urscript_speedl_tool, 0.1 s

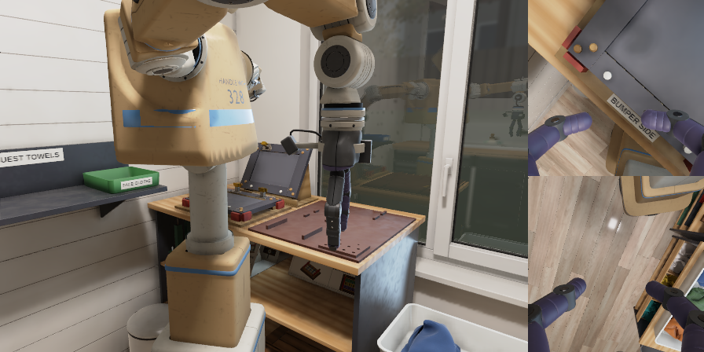R 109 177 491, 0 100 0, 35 0 94, 61, tips 0 -39 146, 0 38 147. L -262 297 1463, -12 97 19, 99 11 7, 44, tips 0 31 130, 0 -30 130. Base. Camera 1310, 0 19 98, 100 0 0

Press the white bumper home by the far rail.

speedl(in_tool([0.002, -0.005, 0.001, 0.00, 0.00, 0.00]), a=5) # right
rq_move(132) # right
set_thumb([0.000, 0.000, 0.000]) # right
set_index([0.000, 0.000, 0.000]) # right
speedl(in_tool([-0.052, 0.006, -0.089, 0.19, 0.35, -0.01]), a=5) # left
rq_move(165) # left
set_thumb([0.000, 0.000, 0.000]) # left
set_index([0.000, 0.000, 0.000]) # left
set_base([0.000, 0.000, 0.00])
